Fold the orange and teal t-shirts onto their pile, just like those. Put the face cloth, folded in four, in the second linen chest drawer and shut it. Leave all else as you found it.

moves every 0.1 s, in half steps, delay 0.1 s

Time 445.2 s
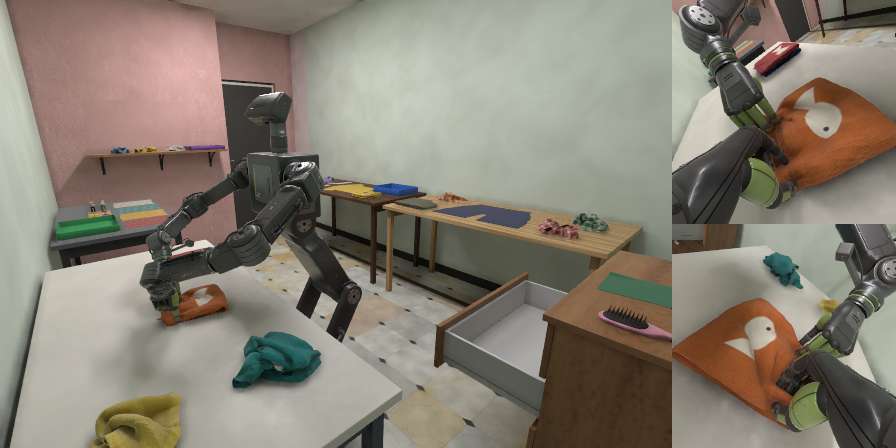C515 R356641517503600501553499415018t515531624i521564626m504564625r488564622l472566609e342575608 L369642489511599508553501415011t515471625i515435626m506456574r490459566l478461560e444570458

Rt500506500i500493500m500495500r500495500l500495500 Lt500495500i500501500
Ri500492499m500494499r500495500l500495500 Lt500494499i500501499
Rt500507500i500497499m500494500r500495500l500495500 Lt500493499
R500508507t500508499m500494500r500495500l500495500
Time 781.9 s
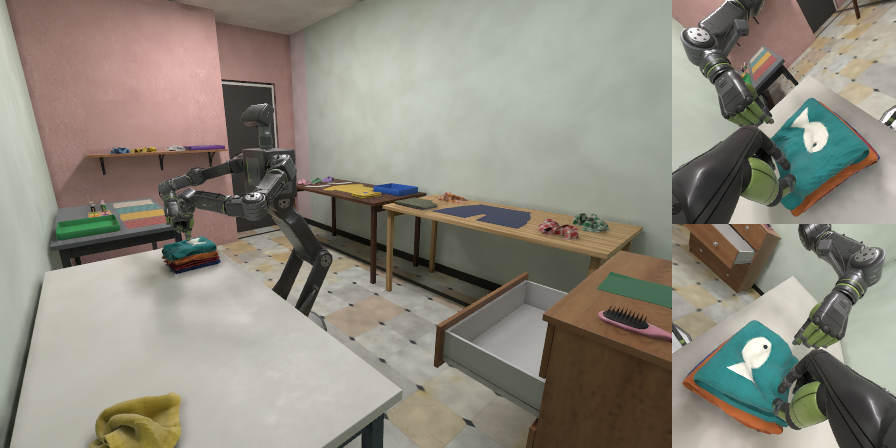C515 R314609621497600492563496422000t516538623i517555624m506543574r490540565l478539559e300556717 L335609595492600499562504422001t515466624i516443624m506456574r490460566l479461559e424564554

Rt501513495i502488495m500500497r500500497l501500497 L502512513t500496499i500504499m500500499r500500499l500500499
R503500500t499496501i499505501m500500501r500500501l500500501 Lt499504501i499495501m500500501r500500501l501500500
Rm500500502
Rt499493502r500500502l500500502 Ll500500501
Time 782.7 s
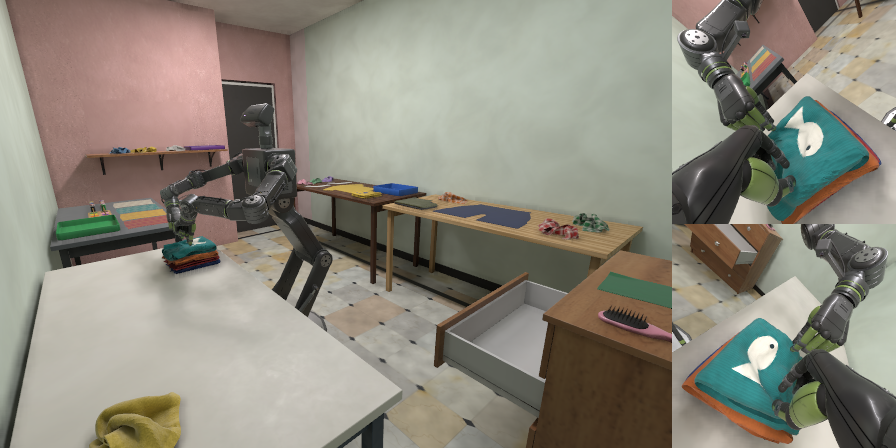C515 R316615620498600492563495423003t515533624i516560625m506544574r490540566l479539559e301560716 L335615598492600499563505422003t515467624i516440625m506456575r490460567l479461560e424567556

R499536506 L505534496
R498528507 L505530496
R498522507 L506524495t500497500i500502500r500500499l500500499
R496516508 L506518495t501493498i501506498m500500498r500500497l500500498
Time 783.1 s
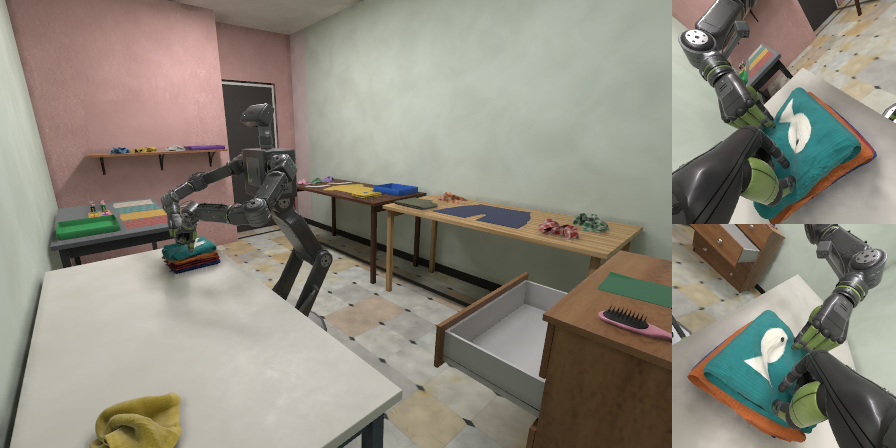C515 R316623621498600492564495423003t515533624i516560625m506544574r490540566l479539559e302564716 L336623597491600499563505422003t515467624i516440625m506456574r490460567l479461560e425571557

R496510508 L505510494t502489497i502510497m500500497l501500497
R498506507 L505504496t501493498i501506498m500500497r500500497
L503500498t500498500i500502500m500500497r500500497l501499497
R500498503 Lt499501501i499499501m500500497r500500497
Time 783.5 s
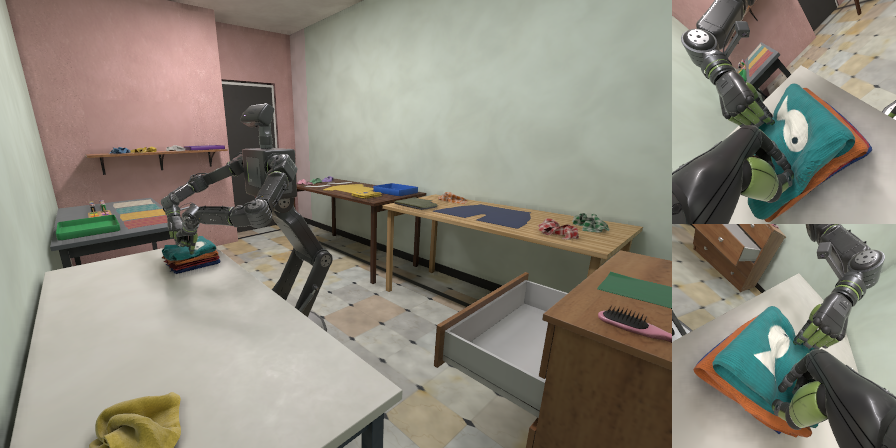C515 R315625622498600492564495423003t515534624i516560625m506544574r490540566l479539559e303565717 L336625596491600499563505422000t516458622i517447623m506456571r490460563l479461557e426572557

L503498500t500502501i500498501m500500497r500500497l500500498
Lm500500497r500499498l500499498
Lt500502501m500500499r500499500l500499500
Li499499501m500500501l500500501
Lm500500503r500500502l500501502
Lr500500502l500501502
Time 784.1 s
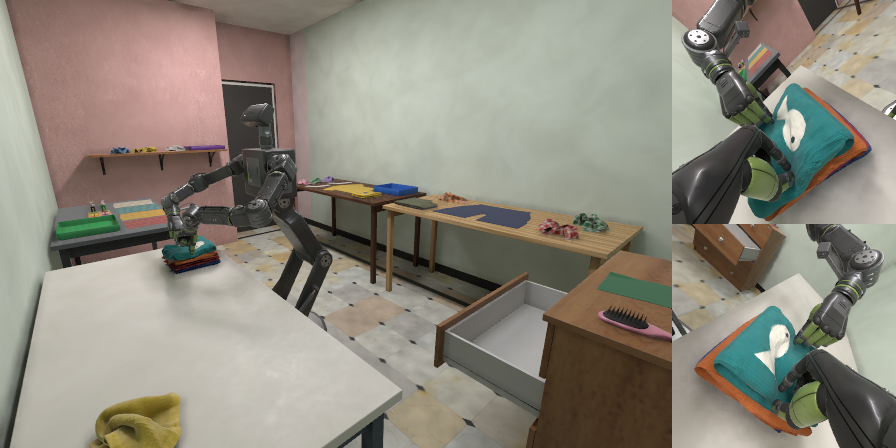C515 R314625622498600492564495423003t515534624i516560625m506544574r490540566l479539559e303565717 L337625595491600499563505422000t516460623i517445624m506456567r490459560l479459554e426572557

Lm500500502r500500502l500501502
R501494502t500493500i499507500 L502494499m500500502
R498476504498502501500 L502476493t500504500i500497500r500500502l500500501
R490456507 L505456486t499509500i499492500m500500502l500500502
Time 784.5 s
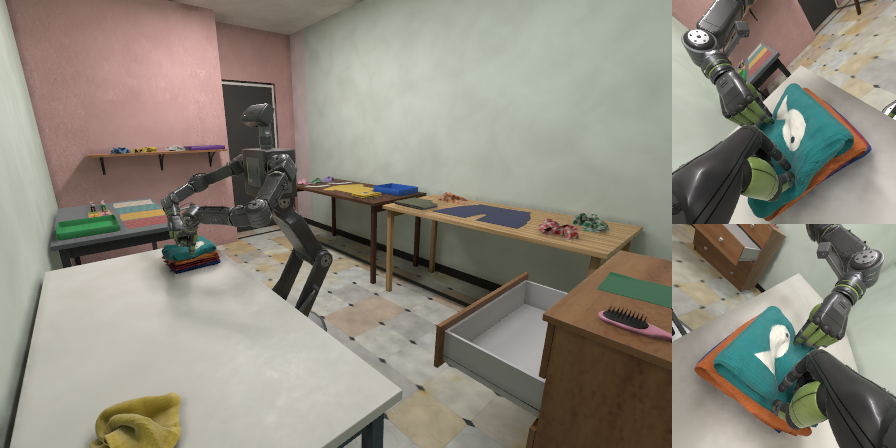C515 R314625622498600492564495423005t515532624i515562625m506544574r490540566l479539559e303565717 L337625595491600499563505422000t515461624i516444625m506456571r491459563l479461557e426572557

R487440509501502502500 L506440481499502498500t500512500i499490500m500500502r499500502
R485434511502504503500e488462511 L505434476496504498500i499492500
R484428512502504503500e488458511 L504428475m500500501r500501501
R482426513502504503500e490460510 L507426475497502500500i500498500
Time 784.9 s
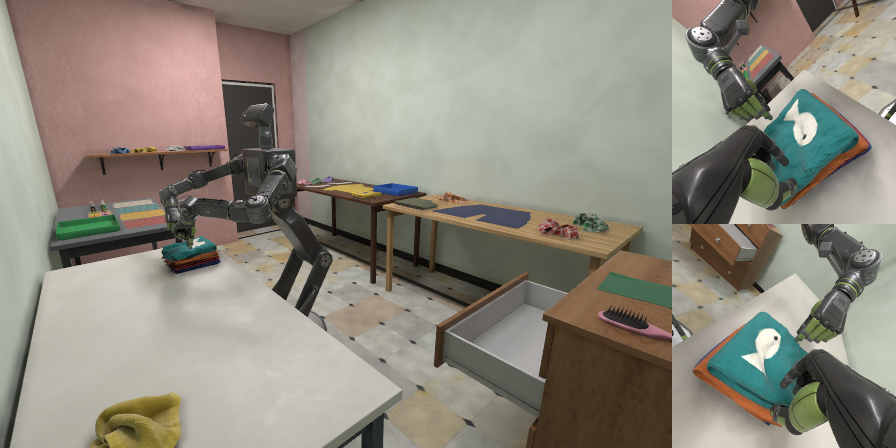C515 R312616624497600492562496422013t515527624i515567625m506544574r490540566l479539559e301559720 L337616592492600499562504422010t515471624i515436625m506456573r490459565l478461559e427567555

R484426512502504503500 L507426475497504500500r500500501l501500501
R487432512 L506434478498504497500
R488440511501502502500 L505440479
R490454507501502502500 L504452485497502500500
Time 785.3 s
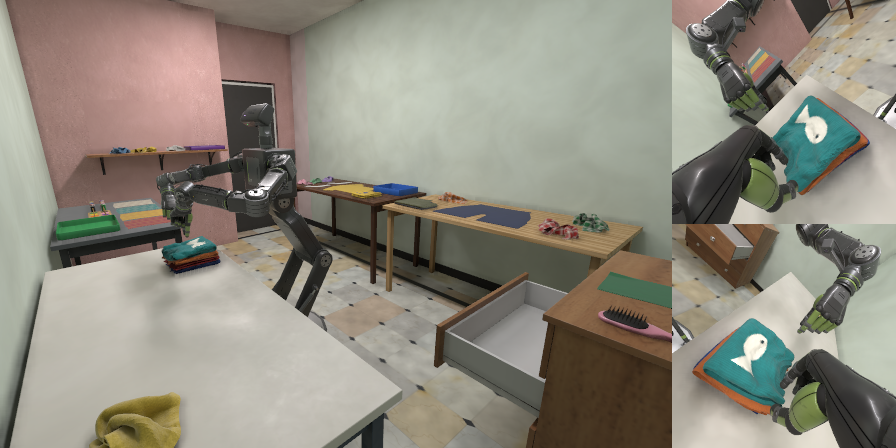C515 R307599626494600494560499420013t515527624i515567625m506544574r490540566l479539559e299551722 L338599585493600496560501420014t515474624i515433625m507456574r490460566l479461560e427560552

R495472504 L504474492e496482495
L502490499500500500500
hold
R501498502
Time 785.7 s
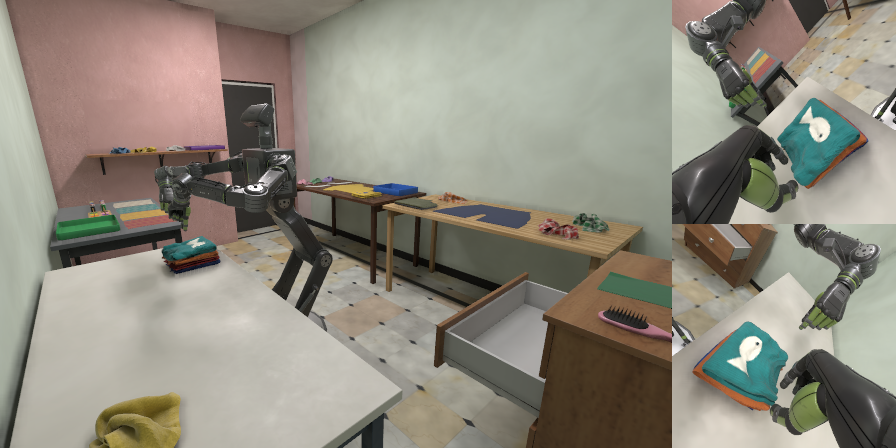C515 R306592627493600494559499420013t515527624i515567625m506544574r490540566l479539559e298549723 L338593583493600495559500419014t515474624i515433625m507456574r490460566l479461560e426556551

hold
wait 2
B501503500
B502508500
B503514500
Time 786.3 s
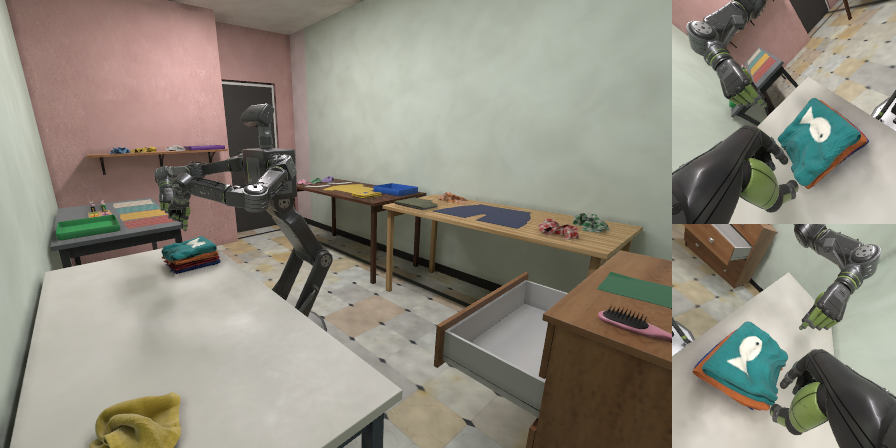C515 R306592627493600494559499420013t515527624i515567625m506544574r490540566l479539559e299549722 L338592583493600495559500419014t515474624i515433625m507456574r490460566l479461560e426556551

B504520500
B506526500
B507530500
B508535500
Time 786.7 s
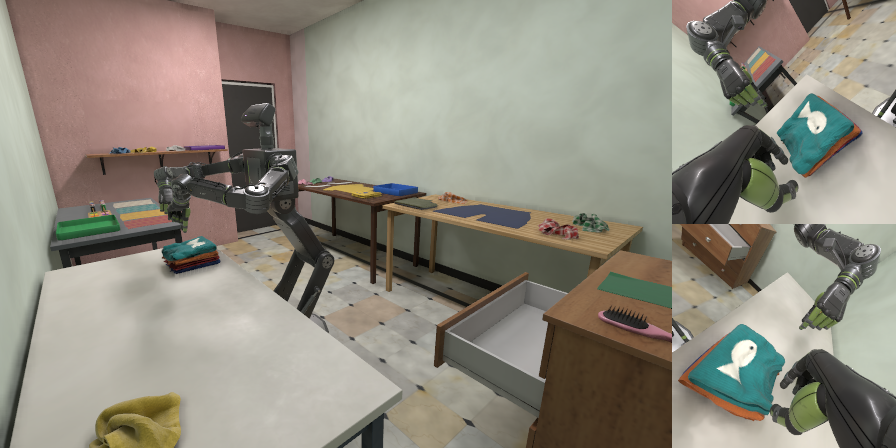C515 R309592620493600494559499420013t515527624i515567625m506544574r490540566l479539559e302549715 L342593576493600495559500419014t515474624i515433625m507456574r490460566l479461560e430556543

B509539500
B510544500
B511549500
B512553500
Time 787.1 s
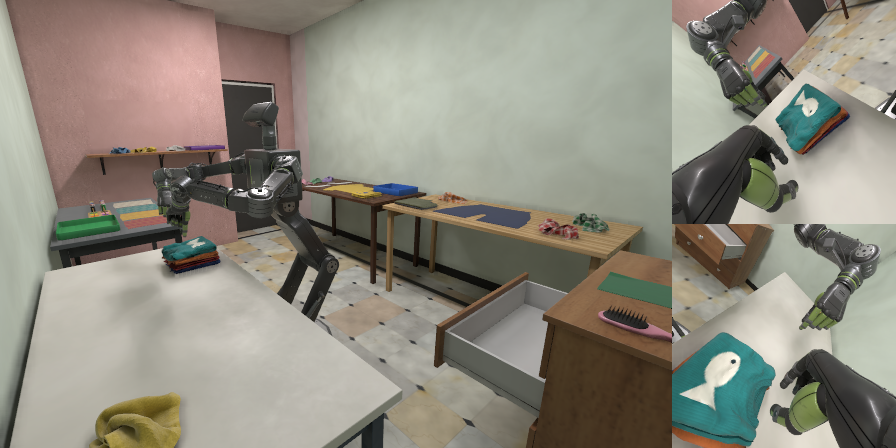C515 R316592604493600494559499420013t515527624i515567625m506544574r490540566l479539559e309549699 L348593560493600495559500419014t515474624i515433625m507456574r490460566l479461560e437556528

B513555500
B514559500
B514561500
B515563500
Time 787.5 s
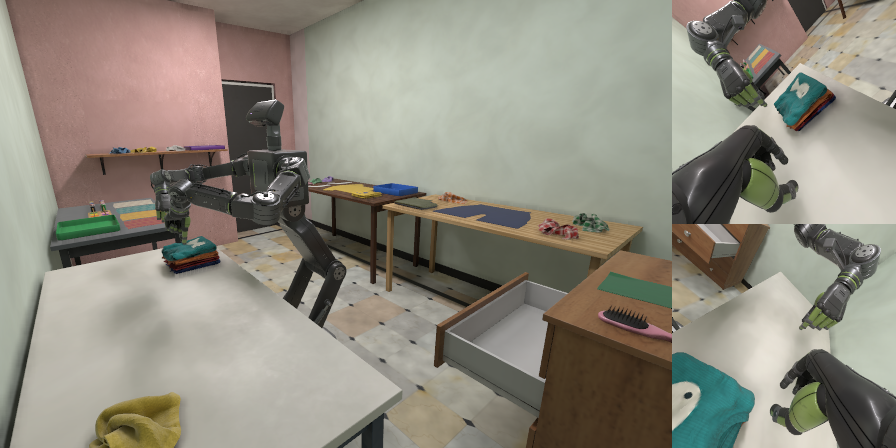C515 R326592581493600494559499420013t515527624i515567625m506544574r490540566l479539559e319549676 L358593537493600495559500419014t515474624i515433625m507456574r490460566l479461560e446556505

B515565500
B515566500
B515568500
B516569500
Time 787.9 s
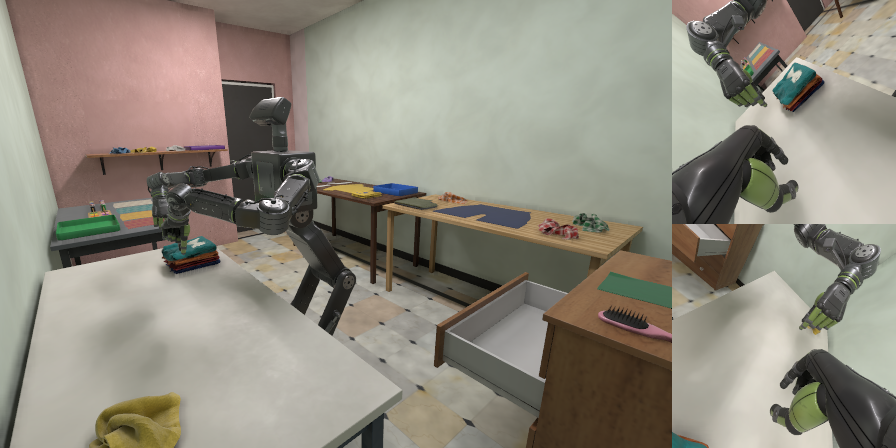C515 R337593555493600494559499419013t515527624i515567625m506544574r490540566l479539559e330549650 L370593511493600496559501419014t515474624i515433625m507456574r490460566l479461560e458556479

B516568500
B516568500
B516567500
B515566500
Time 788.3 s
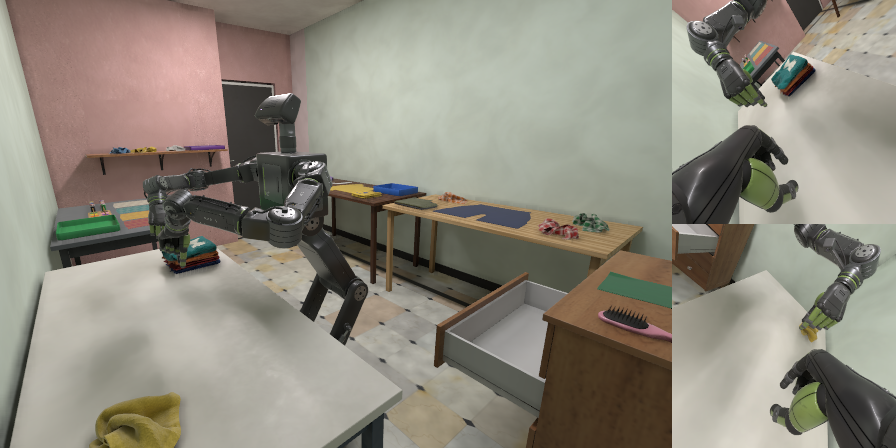C515 R350592527493600494559500419013t515527624i515567625m506544574r490540566l479539559e342549622 L382593483493600496559501419014t515474624i515433625m507456574r490460566l479461560e470556451

B514564500
B514562500
B514558500
B513555500
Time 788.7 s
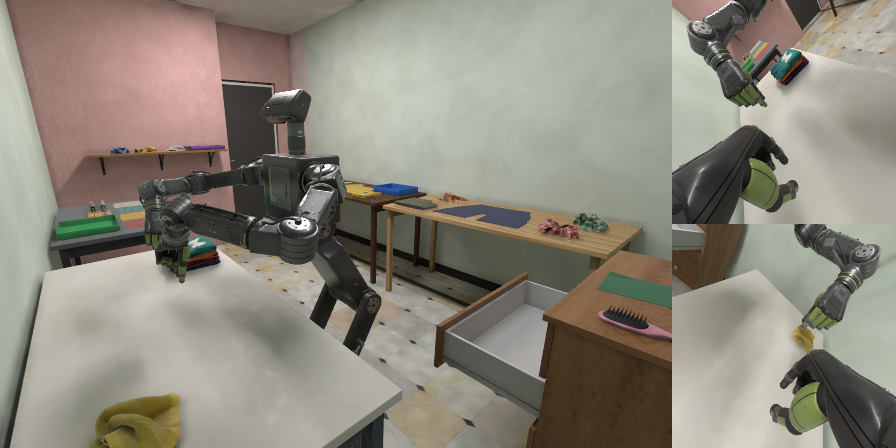C515 R360592504493600494559500419013t515527624i515567625m506544574r490540566l479539559e354549596 L393593459493600496559501419014t515474624i515433625m507456574r490460566l479461560e482556424

B512553500
B511550500
B510545500
B510541500
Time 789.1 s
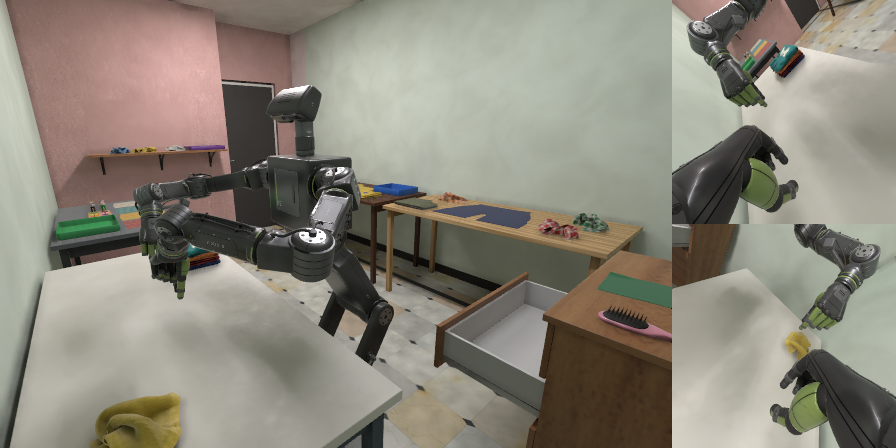C515 R371593479493600494559500419013t515527624i515567625m506544574r490540566l479539559e363549574 L403593435493600496559501419014t515474624i515433625m507456574r490460566l479461560e491556403

B509535500
B507531500
B505526500
B505521500
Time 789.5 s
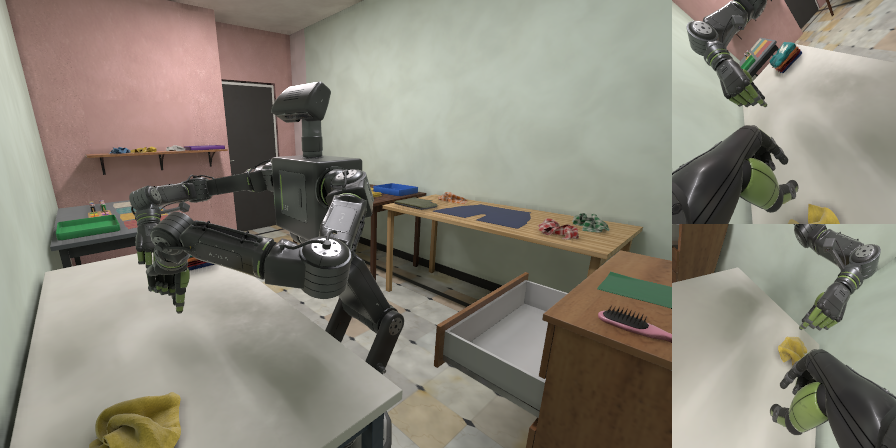C515 R377592464493600495559500420013t515527624i515567625m506544574r490540566l479539559e370549559 L410593419493600496559501419014t515474624i515433625m507456574r490460566l479461560e498556388

B504515500
B502509500
hold
hold
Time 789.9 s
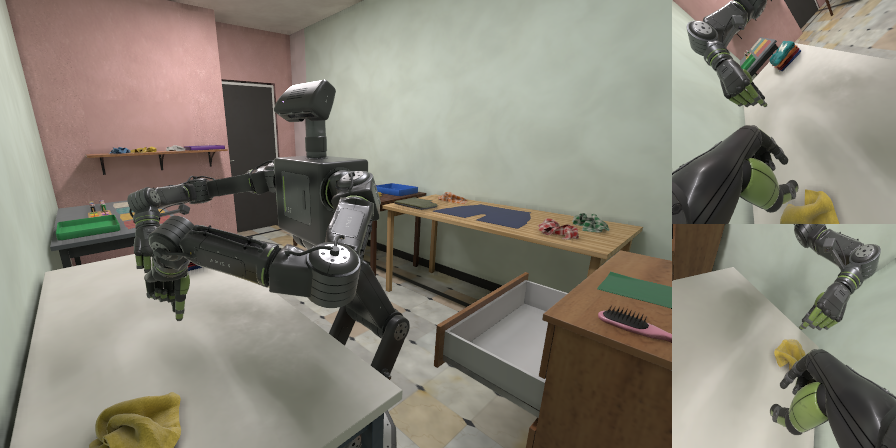C515 R381592457493600495559500420013t515527624i515567625m506544574r490540566l479539559e373549553 L413593413493600496559501419014t515474624i515433625m507456574r490460566l479461560e501556381

hold
hold
hold
hold
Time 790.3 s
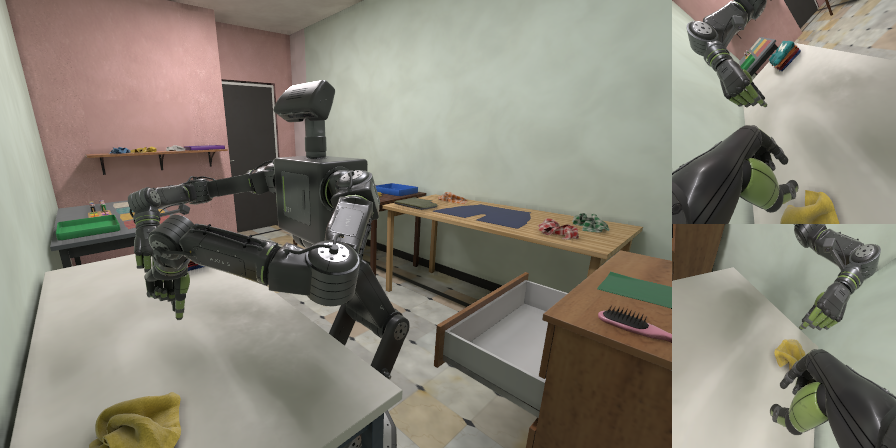C515 R380592458493600494559499419013t515527624i515567625m506544574r490540566l479539559e373549553 L413592413493600495559500419014t515474624i515433625m507456574r490460566l479461560e501556381

R508506487498506501500 L509506481500494503500
R513514473496514501500 L514514465501486504500
R518520464494520502500 L520520453499482506500
R519522459494522502500 L521520447500480507500
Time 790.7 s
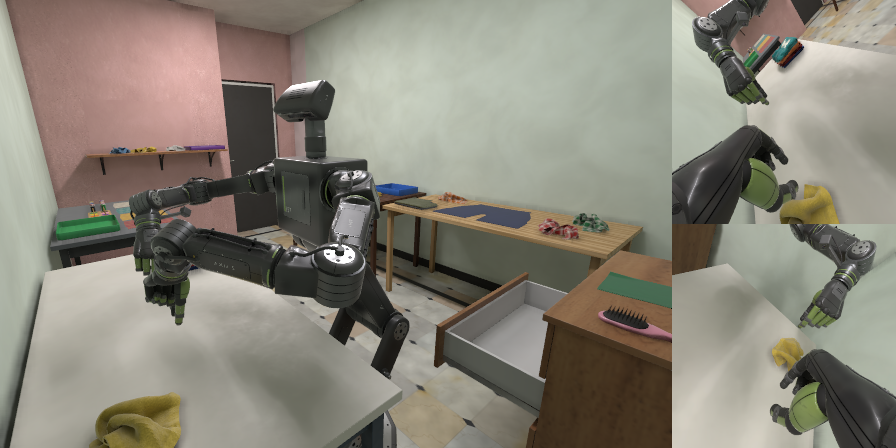C515 R381594455493600493555499417013t515527624i515567625m506544574r490540566l479539559e373550551 L414594409492600495563502423014t515474624i515433625m507456574r490460566l479461560e504557381

R520524456494524502500 L522522439500476507500
R522526452492526503500 L524526435500474507500
R522528449491526504500 L525530432499474508500
R523530446491528504500 L525530430499474508500
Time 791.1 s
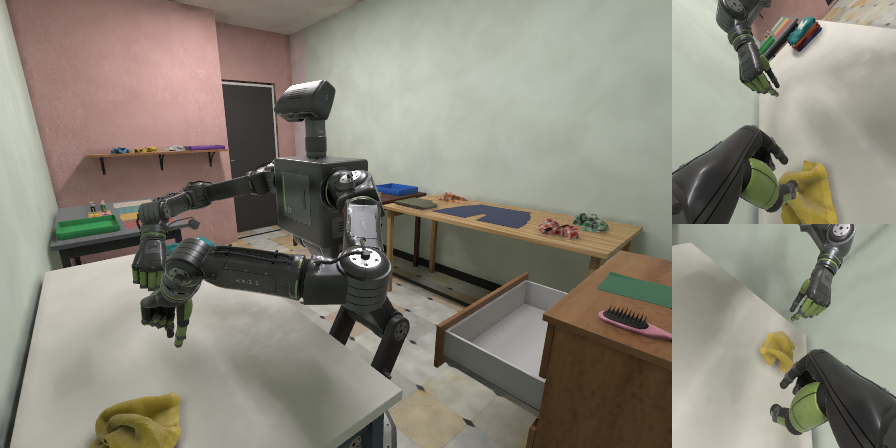C515 R385600445490599491539496408013t515527624i515567625m506544574r490540566l479539559e373553546 L418600396488599494575505434014t515474624i515433625m507456574r490460566l479461560e515558380

R523528446491528501500 L525528430499474508500
R522528449491528501500 L525528432499474508500
R522530449492528503500 L525528432499474508500e537494503
R521528450492528503500 L523526436499474508500e530496503
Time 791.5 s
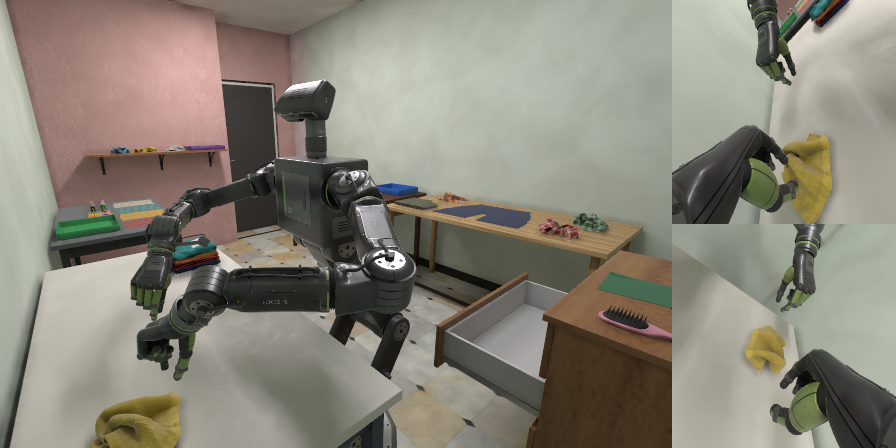C515 R390607432486598487520490403013t515527624i515567625m506544574r490540566l479539559e375559537 L424607380483598490586510450014t515474624i515433625m507456574r490460566l479461560e525559381

R519524454492526503500 L522524439500476507500
R516522461492522503500 L521524447500478507500
R514520465492520503500 L517520453499480506500
R513518471494518502500 L513516461498484504500
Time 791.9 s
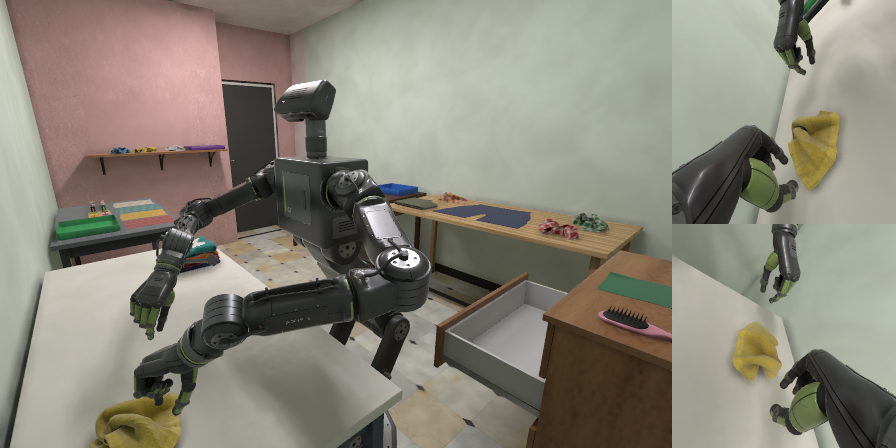C515 R394612422481597486502486401013t515527624i515567625m506544574r490540566l479539559e380567527 L428613366480597487593515467014t515474624i515433625m507456574r490460566l479461560e531559382

R508508484497510502500 L507508480500492503500
L504500495
hold
hold
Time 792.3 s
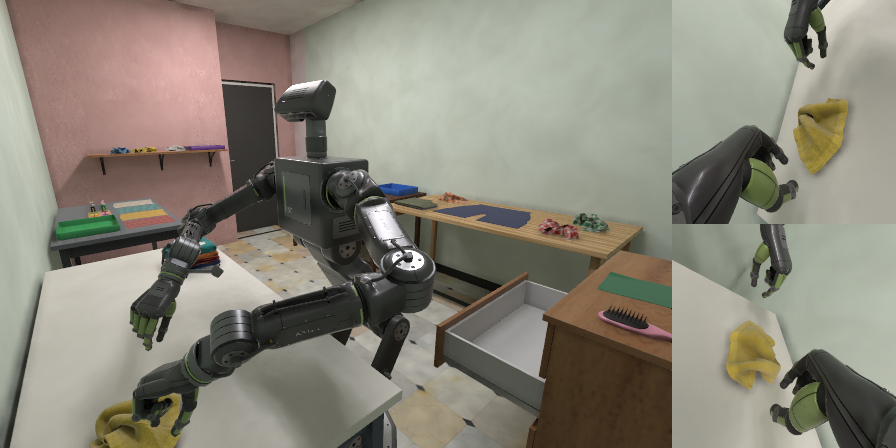C515 R396615417479597485494484402013t515527624i515567625m506544574r490540566l479539559e383571522 L430615360479597486595517474014t515474624i515433625m507456574r490460566l479461560e533559382

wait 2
L500498503
R500498503 L498498504
L499496506
hold
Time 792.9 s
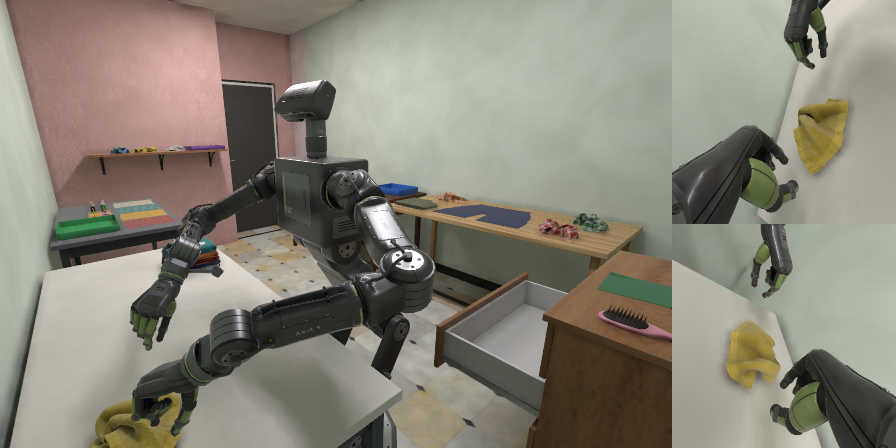C515 R396615417479597485494484402013t515527624i515567625m506544574r490540566l479539559e383571522 L430615361479597485595517474014t515474624i515433625m507456574r490460566l479461560e533560382

hold
hold
R501508494502500496500t501504500i501498500 L492508503499498498500t500498500i500503500
R502520486504498495500t501511498i501490498m500500498r500501498l500500499 L485520503499494496500t501487497i502513496m500500498r500500498l500500498
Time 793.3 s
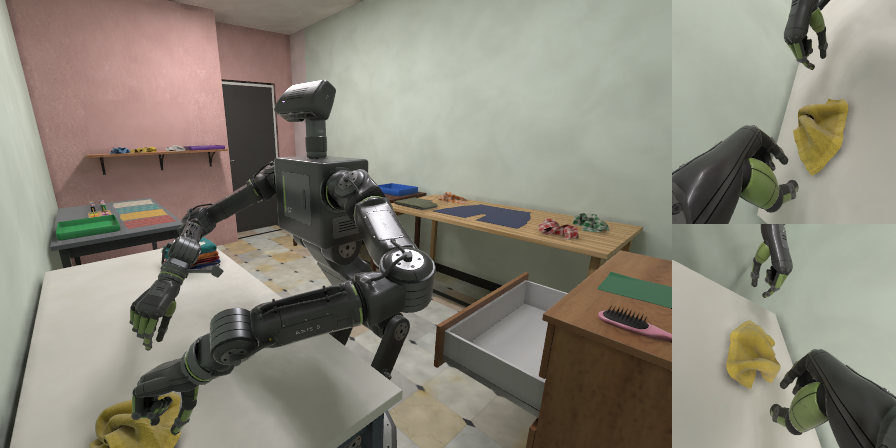C515 R395615417479597485494484402013t515527624i515567625m506544574r490540566l479539559e383571522 L430615361479597485595517474014t515474624i515433625m507456574r490460566l479461560e533559382

R503528478506496491500t500505499i500496499m500500499r500501500l501500500e509496471 L478528504500494493500t500496500i500504499m500501500r500500499l500500499
R502530476507496490500t501511497i501490497m500500498r500500498l500500498 L475530503501492492500t501486496i502513496m500500498r500500498l500500498
R503530473507496490500t499495501i499504501m500500501r500500501l500500501 L474532504501492492500t499500501i499499501m500500501r500500501l500500501
R506534474507498490500i499505502 L475536506501492492500t500491498i501508498m500500498r500500498l500500499
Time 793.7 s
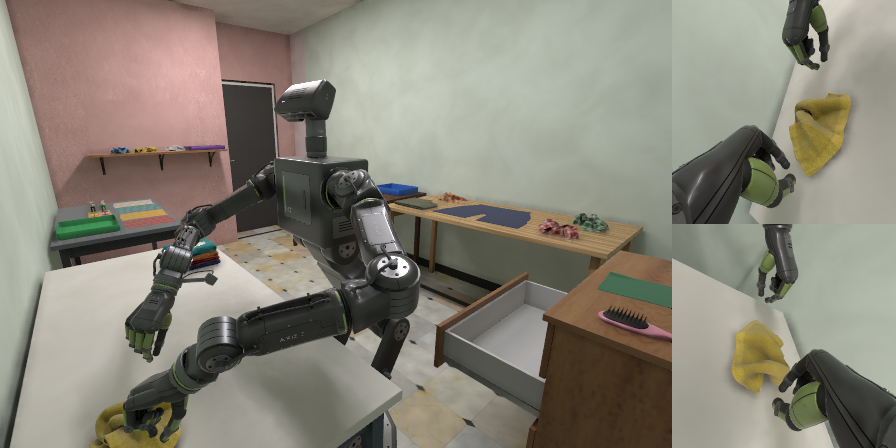C515 R396622412486599490495489401000t516537622i516558623m506544573r490540565l479539558e385570517 L425622361485598485597512479000t516462622i517445622m507456572r490460565l479461558e527562382

R506536474507498490500t499492502 L475536506501492492500t499510503i498490503m500500502r500500501l500500501
R506536474507496490500 L474536504500492490500r500500501
R504534472507496490500 L474534504500492490500
R504532475506496491500 L474532504500492493500
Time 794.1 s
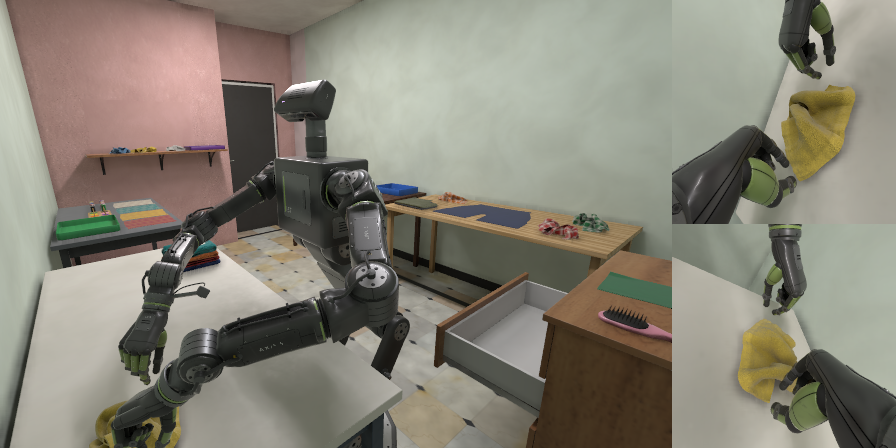C515 R397630406494600496497496400010t515529624i515564626m506544574r490541566l479539560e389571509 L420631362493599486599505485007t515469624i515437625m507456574r490460566l478461559e518566383

R505528479504496492500 L478528504501494494500t500501500
R504522485505498494500 L484522505501494494500
R501510492502500496500 L491510504
hold
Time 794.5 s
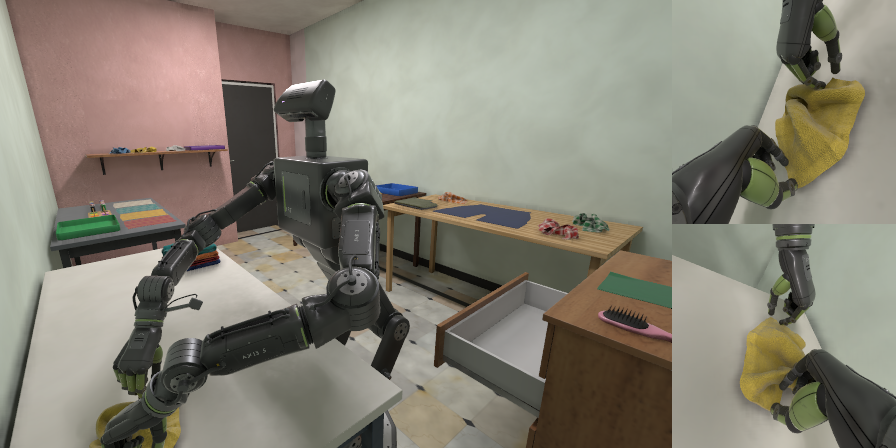C515 R398636401500600500499500400010t515529624i515564626m506544574r490541566l479539560e395572501 L415637362498599487599500489010t515471624i515436625m507456574r490460566l478461559e510569385

hold
hold
R500500503 L502500503
R500512500 L501510502
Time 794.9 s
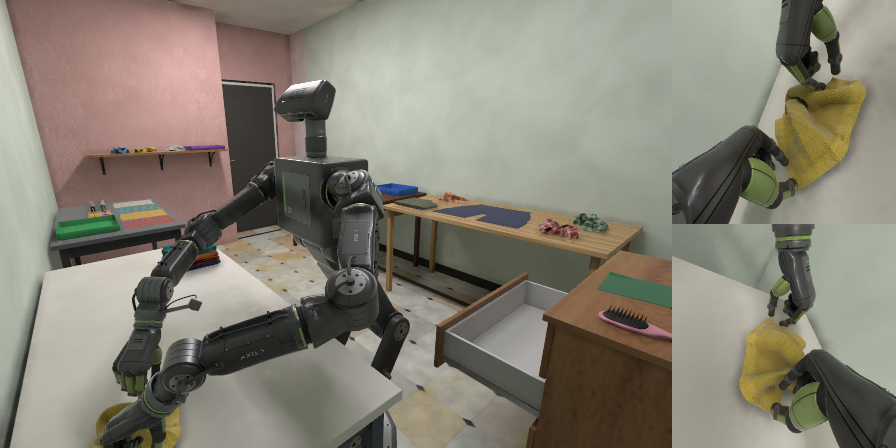C515 R398636401500600500499500400010t515529624i515564626m506544574r490541566l479539560e396572500 L415637362498599486599500489010t515471624i515436625m507456574r490460566l478461559e510570385

R500524500 L500522503
R500530500 L498528504
R498530501 L500526503
R498520501 L500518503
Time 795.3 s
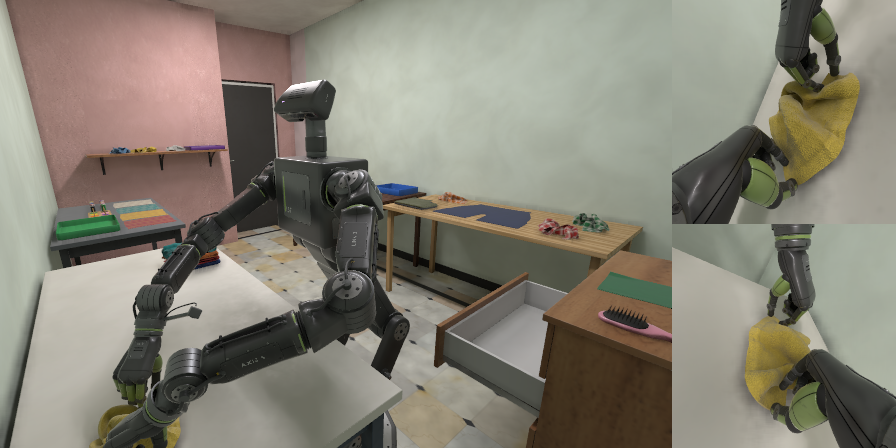C515 R398642400500600499499499400010t515529624i515563625m506544574r490541566l479539560e398574499 L415642362498599486599500489010t515471624i515436625m507456574r490460566l478461559e509572386

R499514506 L502512503
R500510507i500504501 L504510502i500497501
Rt501500500
R499508506i500505501 L504508502
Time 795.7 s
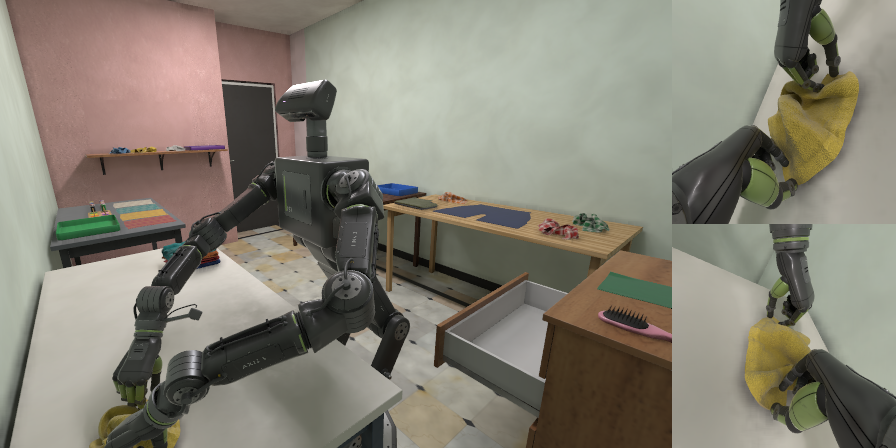C515 R398642400500600498499498400009t515529624i515562625m506544574r490541566l479539560e399575498 L415643362497599486599501489009t515471624i515437625m507456574r490460566l478461559e508573386

Ri499505501 Li499496501
L502506503
R500506507i499506501 Li499495501
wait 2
Ri499506502 Li499494501
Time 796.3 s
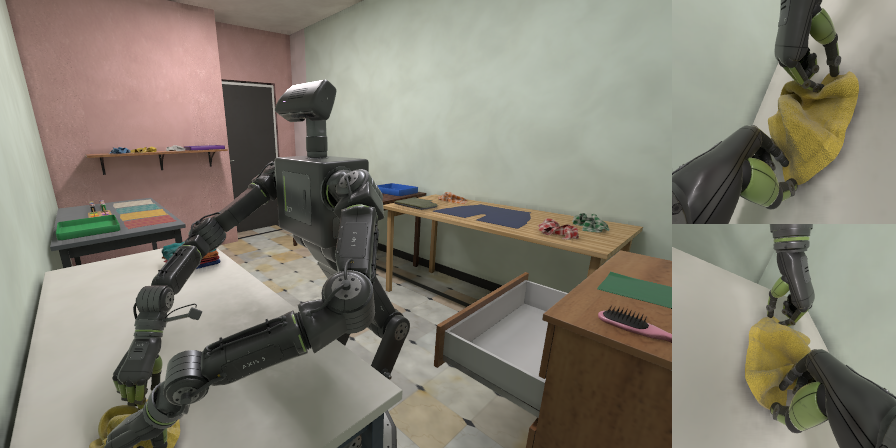C515 R398642400500600499499499400010t515529624i515564625m506544574r490541566l479539560e399575498 L415642362497599486599501489010t515471624i515437625m507456574r490460566l478461559e508572386

hold
Rt500505500i500499501 Lt500495500i500501501
Ri501495500 Li500502501
Rt500505500i501494500 Lt500495500i500504500
R499506506t500505500i501494500 Lt500495500i501505500
Ri501493500 Lt500495500i500505500
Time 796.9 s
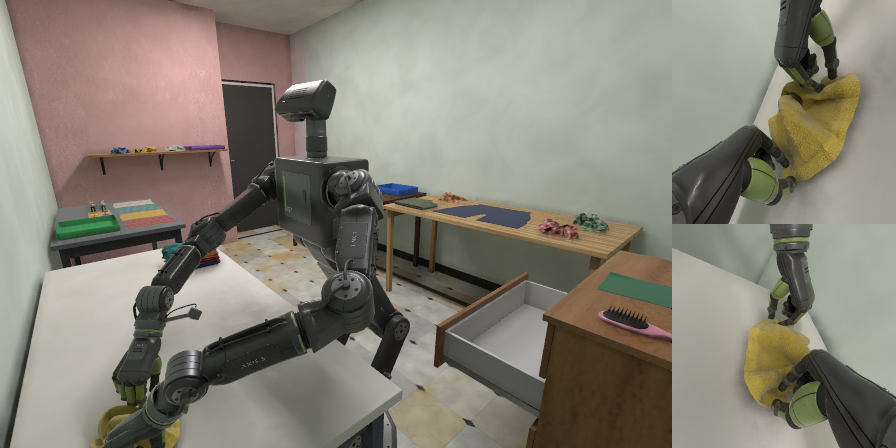C515 R398642400500600498499498400003t515534625i516561626m506544574r490541566l479539560e399574498 L414642362497599486599501489004t515467625i515439626m507456574r490460566l478461559e508572386

Rt500505500i501492500 L507506502t501494500i501506500
Rt500505500i500497499 L507506502t501494500i500501500
R500506507t500505500 Lt501493499i500500499
Rt500506500 Lt500492499
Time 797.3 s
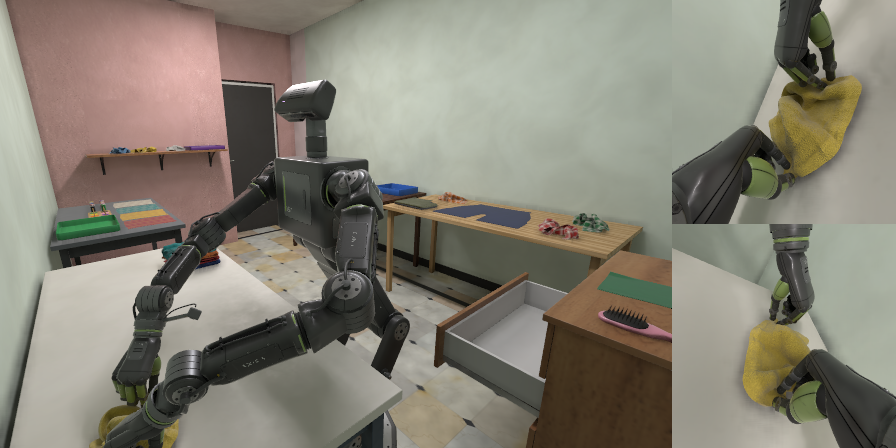C515 R398641400500600498499498400000t515538625i516558627m506544574r490541566l479539560e399574498 L415642362497599486599501489000t515462625i516441626m507456574r490460566l478461559e508572386

R500506507503500500500t500508499 Lt500493499
Lt501495500
Rt501509497i501491497 Lt501495500
Rt503521490i504477490m500500498r500500498l500500498 Lt502487494i502514495m500500499r500500499l501500499
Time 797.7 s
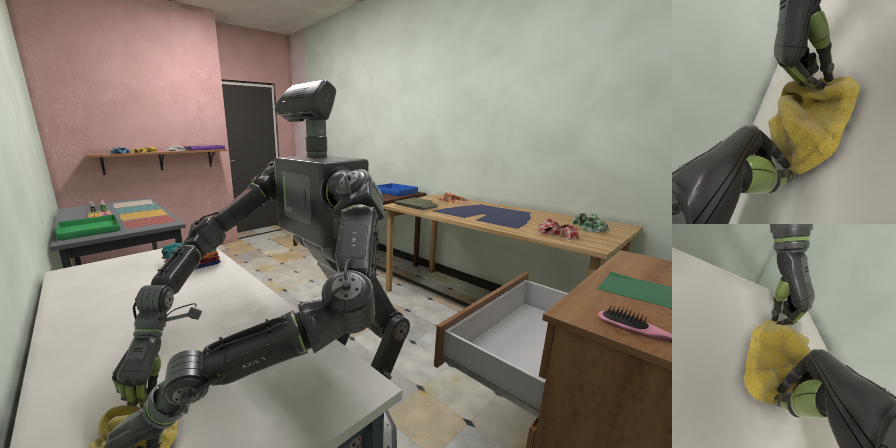C515 R398641400500600499499499400000t514542625i516559626m506544574r490541566l479539560e399574498 L415642362497599486599501489000t514457625i516440626m507456574r490460566l478461559e508572386

Rt505534481i507465481m500500497r500500497l501500497 Lt504471486i505529487m500500497r500500497l501500497
Rt505538477i507461477m500500497 Lt506461478i508538479
R502504506m500500497r500500497l501501497 L504506505t506466480m500500497r500500497l501500497
Rm500500497r500500497 Lm500500497r500500497
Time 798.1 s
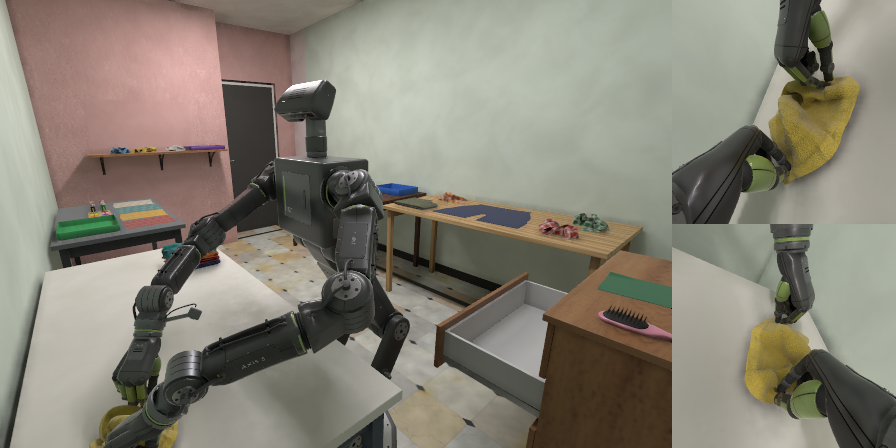C515 R398641400500600499499499400000t515543624i517557626m506544571r490540563l479539557e399574498 L415643362498599486599501489000t509448622i518450623m507455572r490460563l479461557e508572386

Rt506537478m500500497l500500498 Lt511472483i504520486m500500497l500500498
Rm500500497r500500497l500500498 L500500503i504518489m500500497r500500497l500500498
R499506506m500500497l500500498 L500502503m500500497l500500498
Rm500500497r500501497l500501498 Lm500500497r500499497l500499498
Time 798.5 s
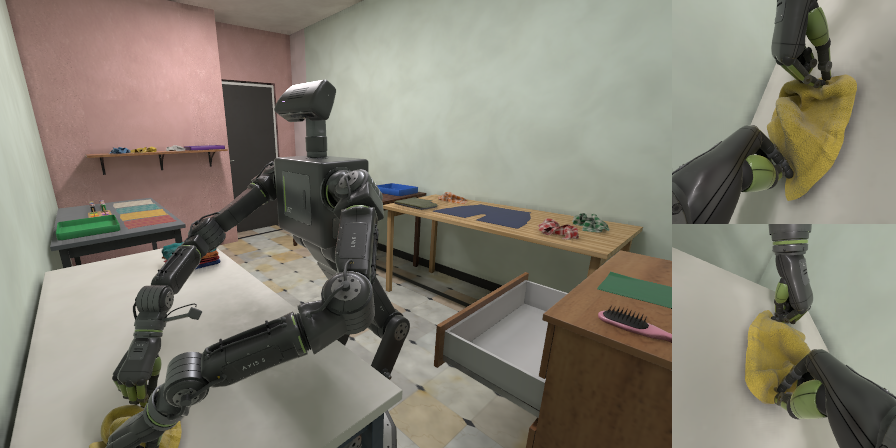C515 R398641400500600499499499400000t514543624i516557626m506544567r490540560l479540554e399574498 L415644362498599486599500489000t509445620i519458619m506453570r490460560l479461554e508573386

Rm500500497l500501498 L501504502i504518488m500500497l500499498
hold
Rm500501498r499501498l500501499 Lr500499499l500499499
Rl500501499
Rr500501499 L502504503r499499499l500499499
Rr500501499 Lr499499499
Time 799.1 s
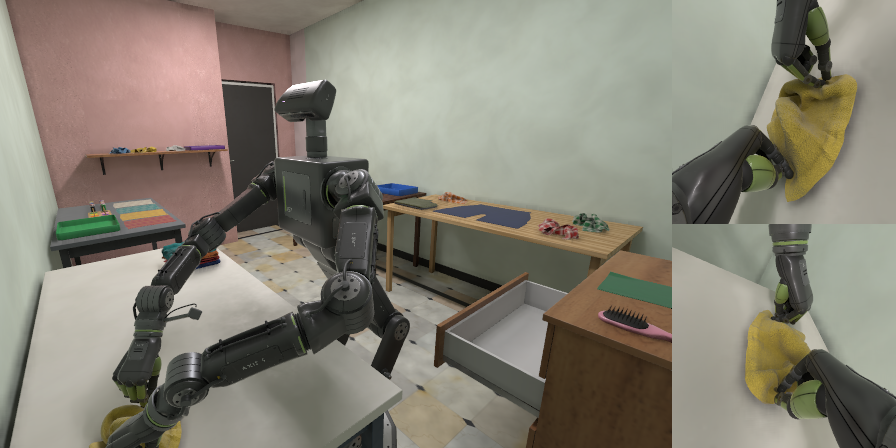C515 R398642400500600499499499400000t514543624i516557626m507545563r490542556l478542551e399574498 L415644362498599486599500489000t509444620i519459619m506451569r490458557l478459551e508573387

hold
Lr500499499
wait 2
R499494508500504500500 L504492502500496500500
R498480511498510501500 L507478502501494502500
R501468512497514502500 L507464502504492505500
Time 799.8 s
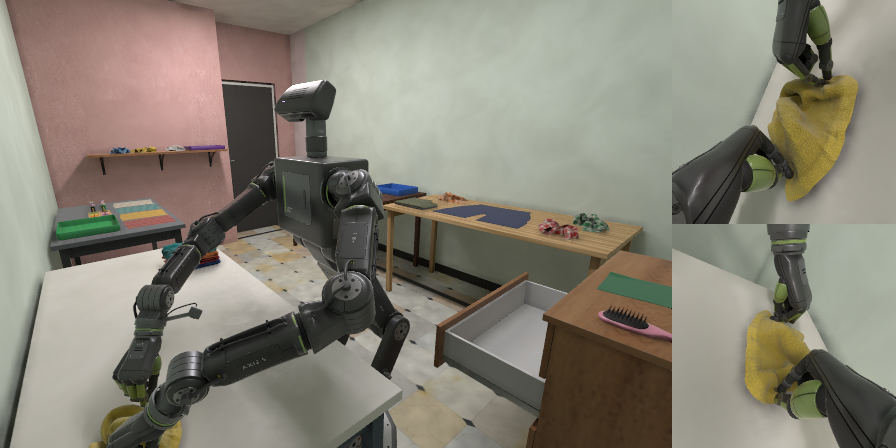C515 R398641400500600499497499400000t514543624i516557626m507545563r490543556l478542551e398574499 L415643362498599486600500491000t509444620i519459619m506451569r490457556l478458551e508573386

R504460512496516501500 L508454501504488505500
R504454512496518501500 L510450503504488505500m500501498
R502454513496518501500 L510448503504488505500
R503456510496516501500 L507452502505488506500
